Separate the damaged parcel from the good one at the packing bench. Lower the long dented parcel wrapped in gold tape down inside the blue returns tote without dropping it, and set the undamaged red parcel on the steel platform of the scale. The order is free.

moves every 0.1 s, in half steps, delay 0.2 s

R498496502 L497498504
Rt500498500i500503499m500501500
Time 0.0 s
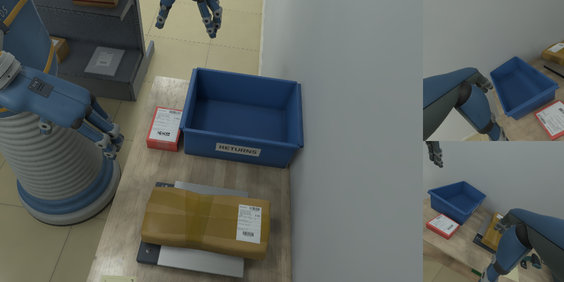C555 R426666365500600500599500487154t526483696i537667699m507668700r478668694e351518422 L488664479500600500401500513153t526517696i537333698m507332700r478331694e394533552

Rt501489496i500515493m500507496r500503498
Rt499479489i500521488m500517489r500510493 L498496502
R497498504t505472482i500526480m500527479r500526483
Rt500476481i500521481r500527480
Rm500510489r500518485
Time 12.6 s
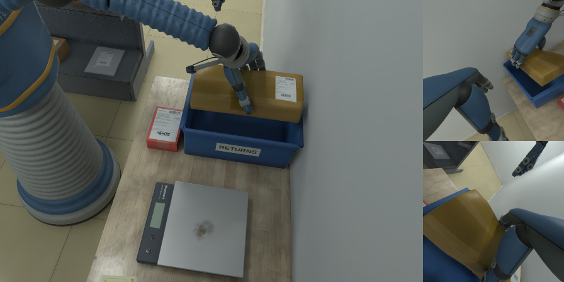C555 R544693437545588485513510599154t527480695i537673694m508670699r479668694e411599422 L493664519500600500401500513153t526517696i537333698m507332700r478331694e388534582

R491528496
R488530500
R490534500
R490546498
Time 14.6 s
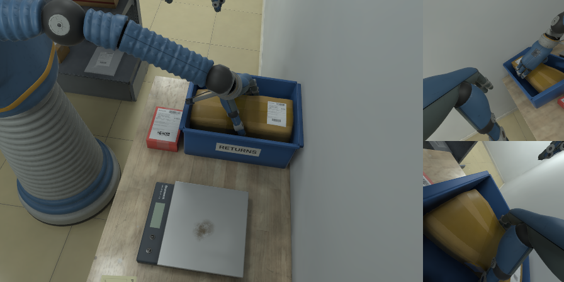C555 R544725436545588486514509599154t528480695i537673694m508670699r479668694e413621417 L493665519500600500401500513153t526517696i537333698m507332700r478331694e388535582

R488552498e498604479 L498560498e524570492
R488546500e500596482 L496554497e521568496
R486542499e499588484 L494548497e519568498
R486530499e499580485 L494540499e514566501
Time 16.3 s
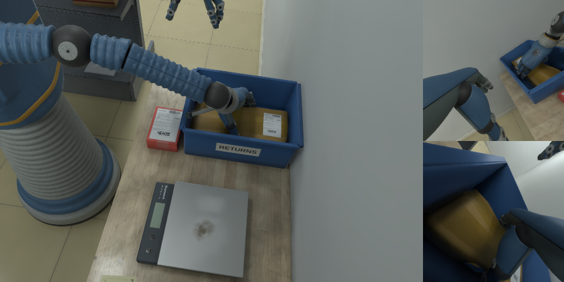C555 R544741436545588485514510599154t527478694i537676693m508671699r479669693e413640417 L493682519500600500401500513153t526517696i537333698m507332700r478331694e388553582

Rt501491494i500507492m500508493r500513491
Rt500481487i500520482m500511489r500515489
R490494498t501484488i500518486m500512490r500509492 L496496497
Rt502494494i500510493r499507495
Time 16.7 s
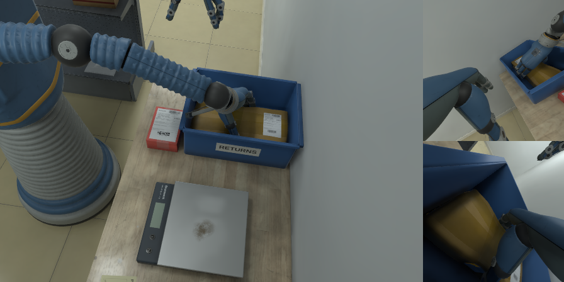C555 R544741436545588485514509599154t527474693i537679690m508676696r479676690e413639417 L493683519500600500401500513153t526517696i537333698m507332700r478331694e388553582

Rt499502499i500499502
Rt498499500i500495506
R486486497t497499500i500494506
R484468499i500494506
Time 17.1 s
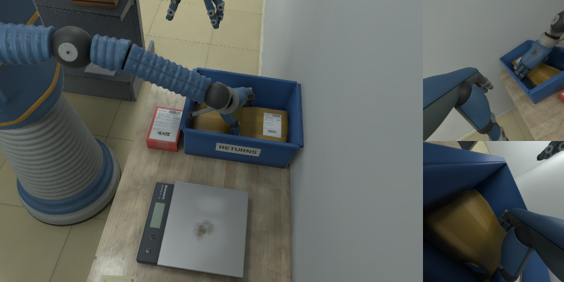C555 R544741436545588486514509599154t529463684i537695677m507688686r478688681e413640416 L493682519500600500401500513153t526517696i537333698m507332700r478331694e388553582

R482438498
R480406500t500501500
R474382499
R467368500
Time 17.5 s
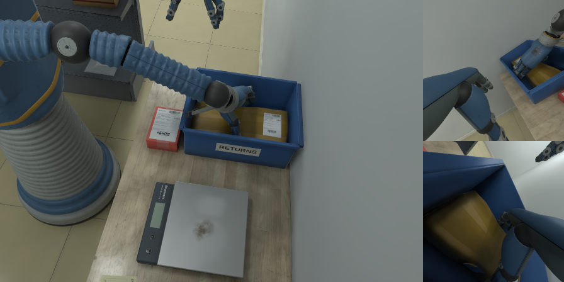C555 R544738436545588486514509599154t526461684i537688684m507688686r478689680e413635418 L493683518500600500401500513153t526517696i537333698m507332700r478331694e388553582

R454366497e480396518
R440370496e472382507
R420384494501500504500e460366484
R402400493e454362462
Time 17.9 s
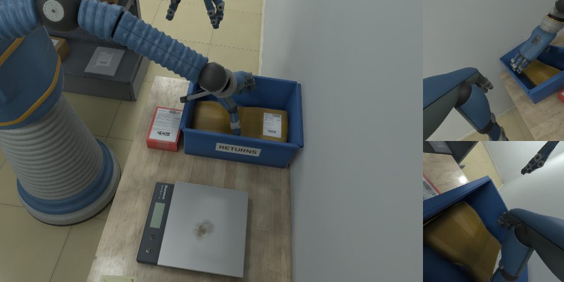C555 R540719436546588486514509599154t526463684i537688685m507688686r478689680e410614424 L493682519500600500401500513153t526517696i537333698m507332700r478331694e388553582

R383422493503500507500e450368445
R370444497e447384451
R364462498505498507500e447402461
R360478497504498509500e449420472
